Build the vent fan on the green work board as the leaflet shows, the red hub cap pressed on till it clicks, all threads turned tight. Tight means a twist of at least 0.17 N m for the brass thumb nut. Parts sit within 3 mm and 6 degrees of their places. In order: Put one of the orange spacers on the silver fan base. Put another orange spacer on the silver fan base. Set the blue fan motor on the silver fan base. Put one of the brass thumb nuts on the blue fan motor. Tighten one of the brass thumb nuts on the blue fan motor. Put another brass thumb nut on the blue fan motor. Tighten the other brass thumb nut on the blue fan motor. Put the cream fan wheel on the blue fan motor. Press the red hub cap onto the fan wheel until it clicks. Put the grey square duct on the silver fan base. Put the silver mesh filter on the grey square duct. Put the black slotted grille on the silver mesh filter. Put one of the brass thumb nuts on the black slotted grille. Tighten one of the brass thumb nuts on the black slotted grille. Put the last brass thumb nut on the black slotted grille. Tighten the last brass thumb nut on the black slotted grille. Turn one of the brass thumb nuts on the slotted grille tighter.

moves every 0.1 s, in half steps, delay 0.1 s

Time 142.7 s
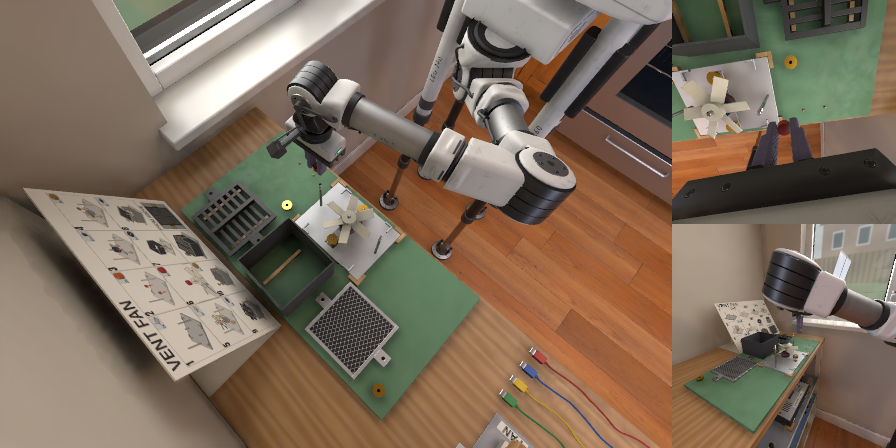C567 R494669350500600501423499563017e580618316

R569458407
R555498423
R540542444
R521564471
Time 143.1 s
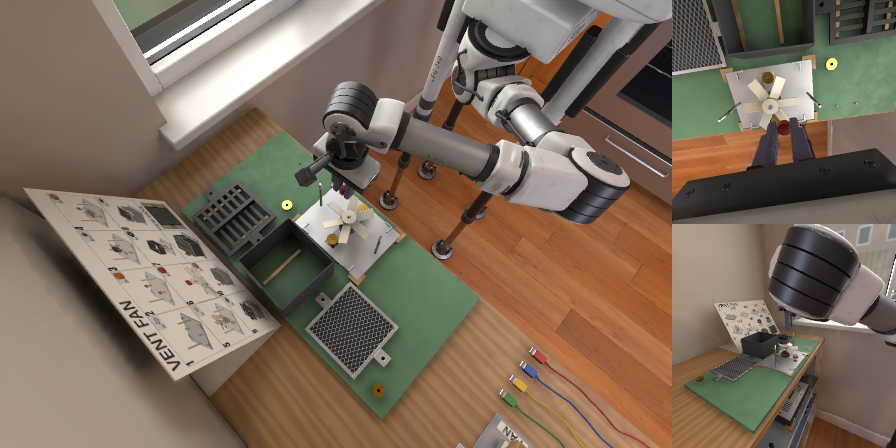C567 R507666332500600501423499563017e594622316

R507560490
R500544500
R499530502
R500514500
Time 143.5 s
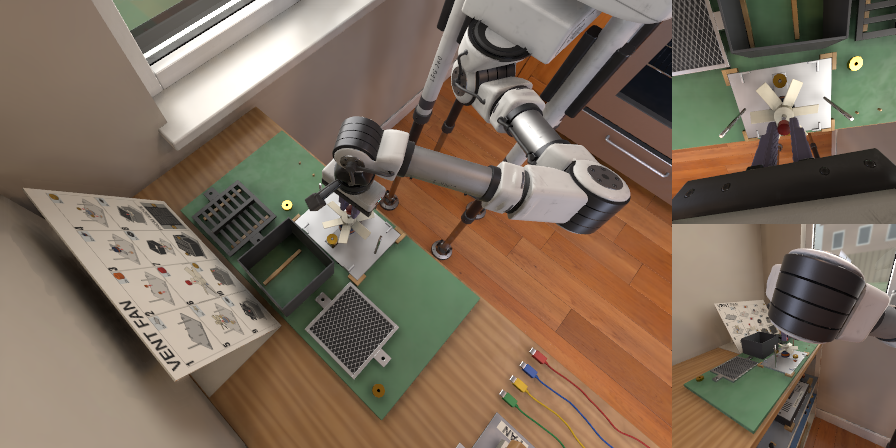C567 R508675331500600501423500563017e596626315

hold
hold
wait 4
R498506499
R498512499
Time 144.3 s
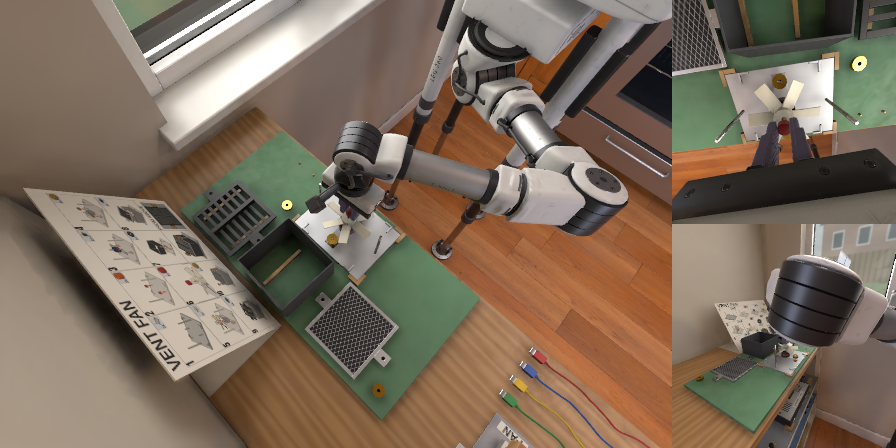C567 R508676331500600501423500563017e596627315

R498516499
R499516498
R500510500
hold
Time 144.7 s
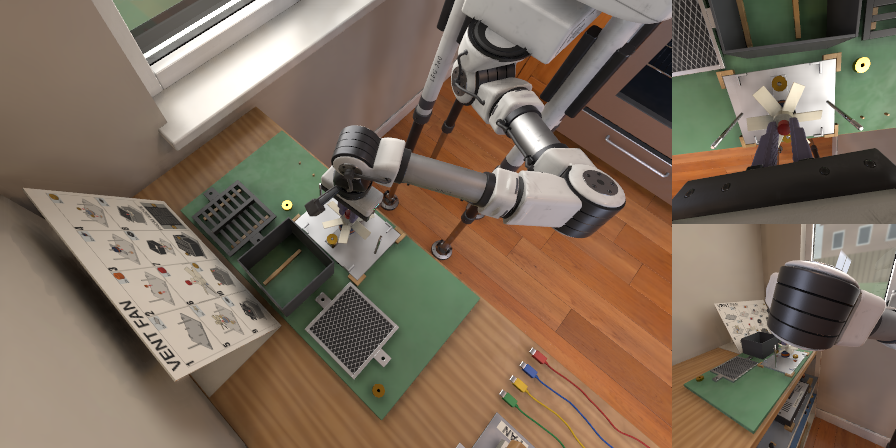C567 R508679331500600501423500563017e596628314

hold
R500504500
R500510500
R500512500
R500514500
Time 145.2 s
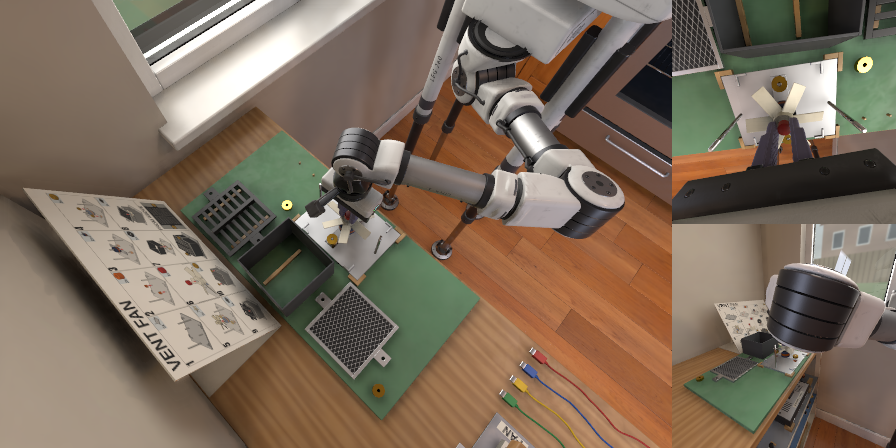C567 R508680331500600501423499563017e596629314

R500514500
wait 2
R500510500
R500506500
R500500500
R500498500
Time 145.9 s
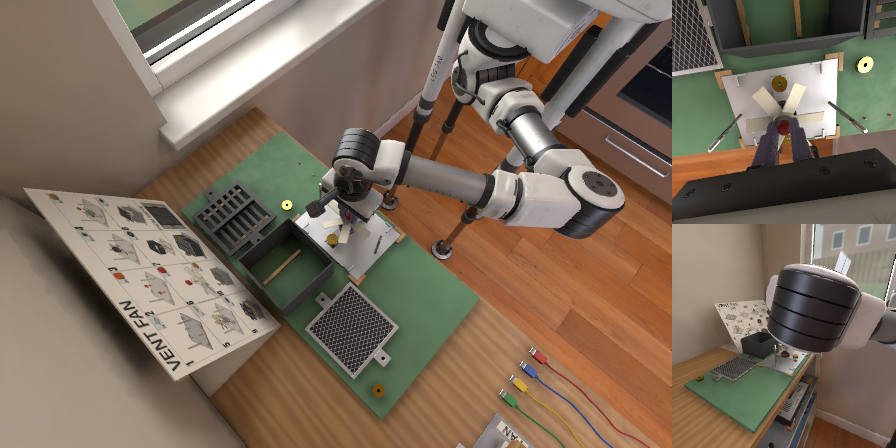C567 R508680331500600501423500563017e596629314

R500496500
hold
hold
R500496500500500500510
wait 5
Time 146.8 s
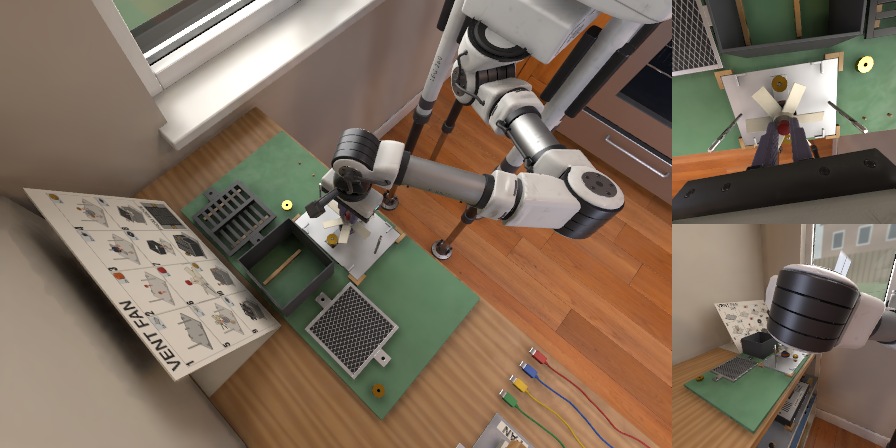C567 R508680331500600501423499563024e596628314

hold
hold
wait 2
R498490501500498500500
R495480497500492500495
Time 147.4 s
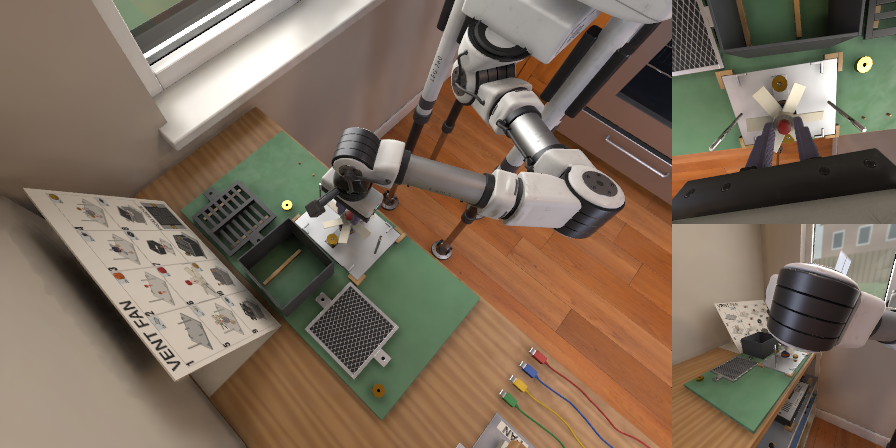C567 R508679331500600501422500563027e596628315

R483468491500466500500
R469466480500438500500
R459474473500416500500
R456486469500408500500
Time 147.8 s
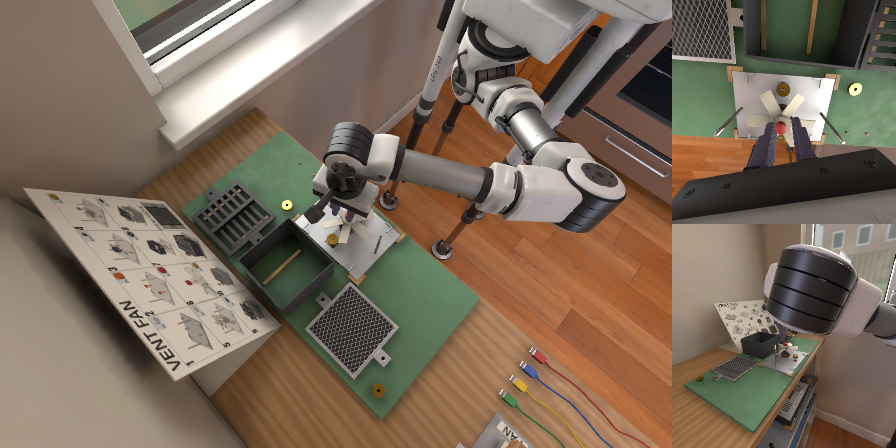C567 R502673327500600501405500531022e591622315

R456492469500404500500e461462509
R454492470500404500500e459482502
R453494468500402500500e457500496
R454498470500406500500e457504496
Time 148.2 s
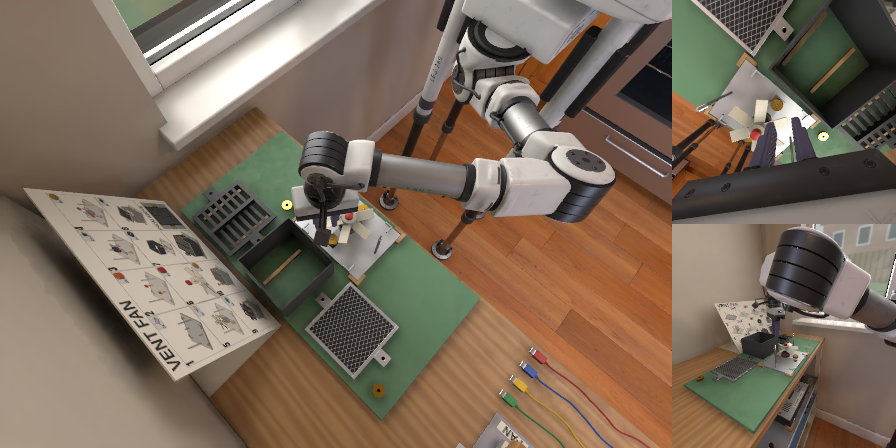C567 R493671321500600501406501465022e583618316

R464508475500424500500e467494501
R474516483498446501500e480494502
R489522491498472501500
R495522497
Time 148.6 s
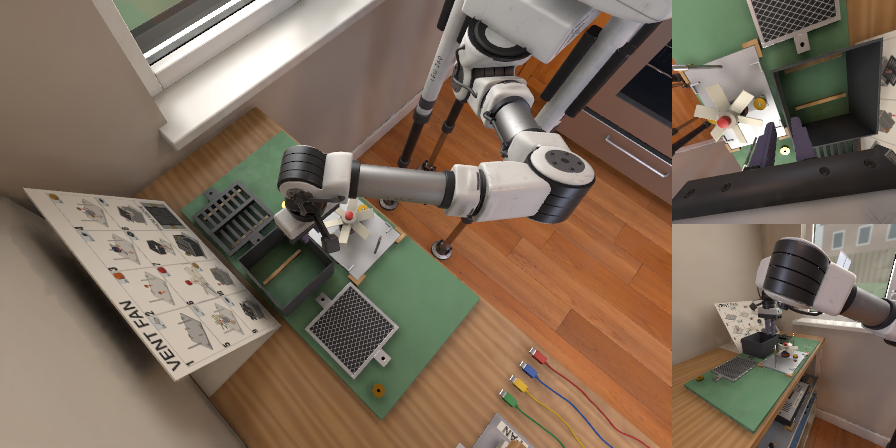C567 R488674317500600501428500430022e578618316

hold
R500504500
hold
hold
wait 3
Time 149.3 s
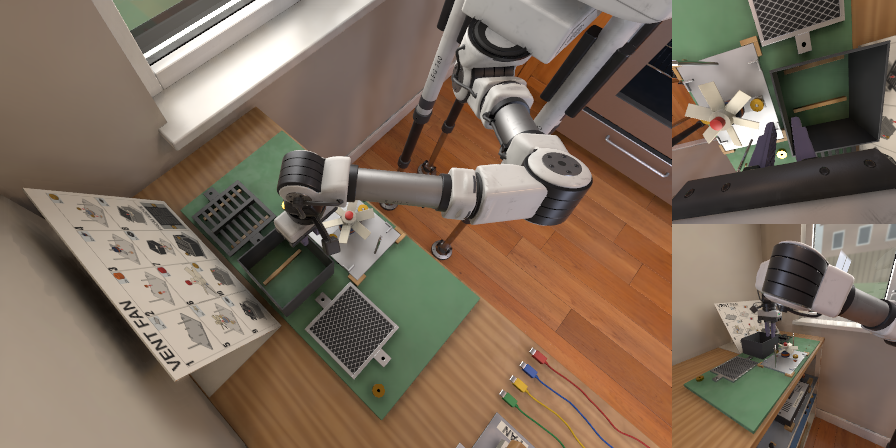C567 R488676317500600500428500430022e578618316

R499508498
R498516494
R498528494
R499534496
R500532500
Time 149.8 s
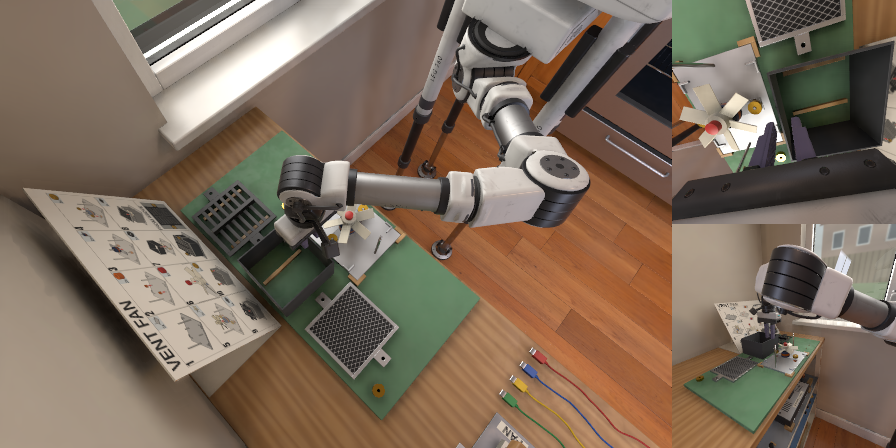C567 R487680316500600500428500430022e577621315

R500524500
hold
R500504500
hold
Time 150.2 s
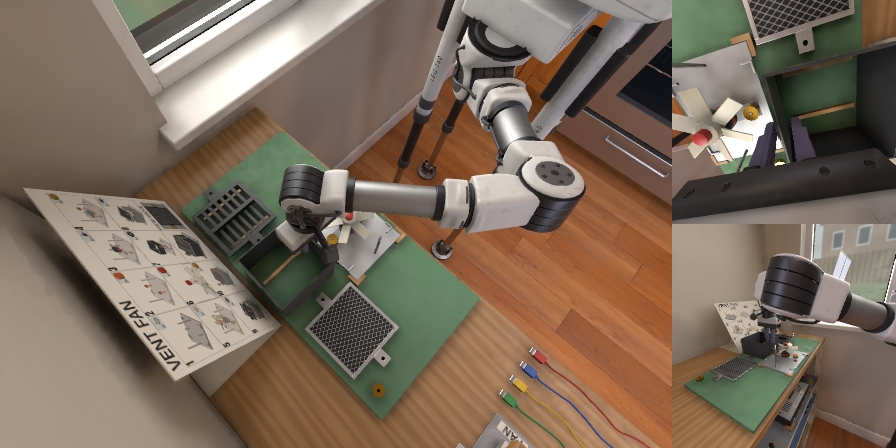C567 R487684316500600500428500431022e577622314

R500500500500500500478
hold
hold
hold
hold
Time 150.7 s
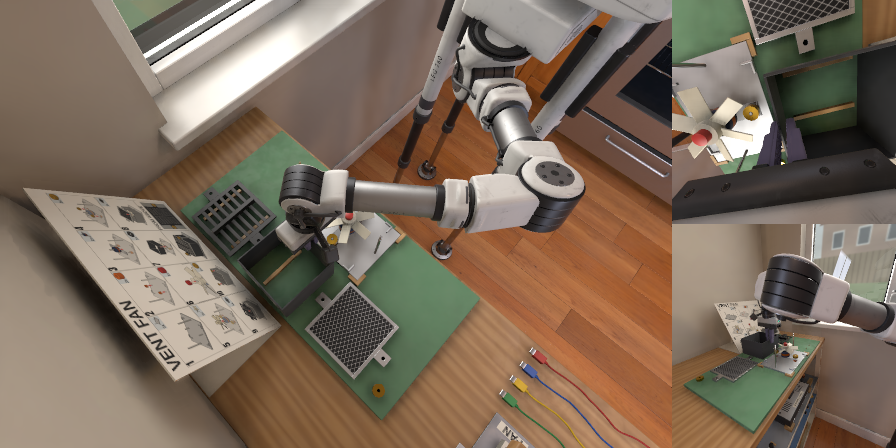C567 R487684316500600500428500431003e577622314

hold
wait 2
R499488498
R500474500
R500446500
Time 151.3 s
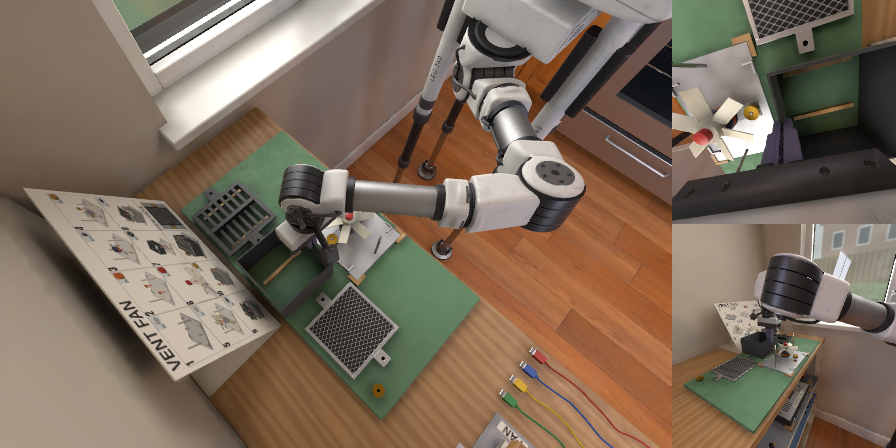C567 R487682316500600501428501431002e577621315

R502422501
R502396501
R508384506
R531392526498500501500e520474511
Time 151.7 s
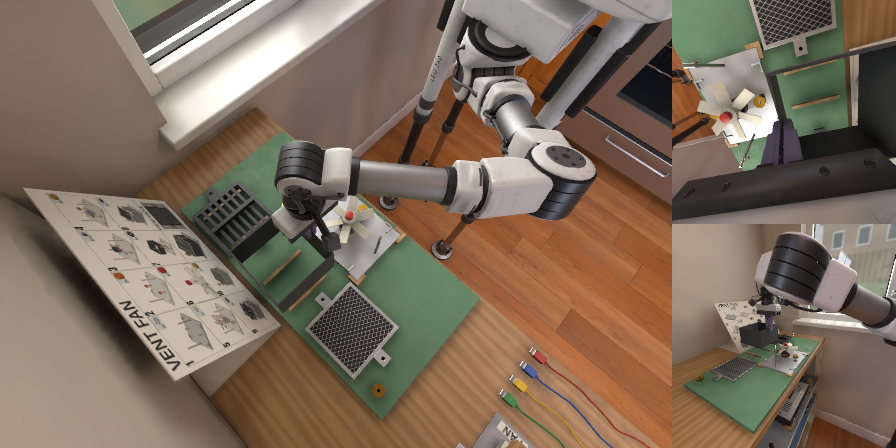C567 R488663316500600501428500430002e578613318

R556412548496498501500e545482510
R578444567496498499500e567482514
R590468578495496497500
R598486584495496497500
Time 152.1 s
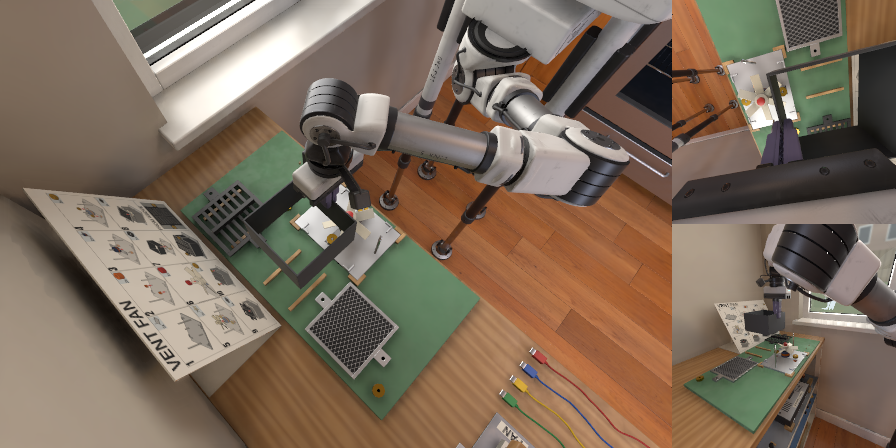C567 R502650328500600498429498429002e589609321

R595498581496496499500
R583534569496498499500
R564572554498498499500
R536600531
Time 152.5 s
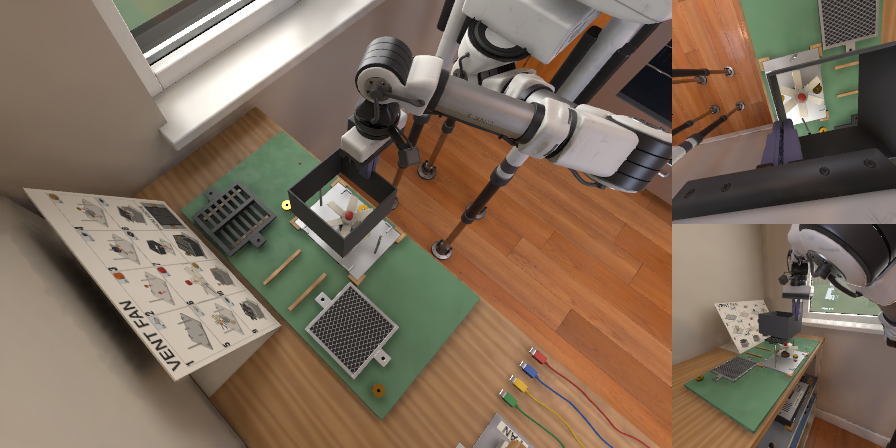C567 R518655342500600494431496428002e604609324

R514606513
R503590503500500500500
R500568500
R500542500
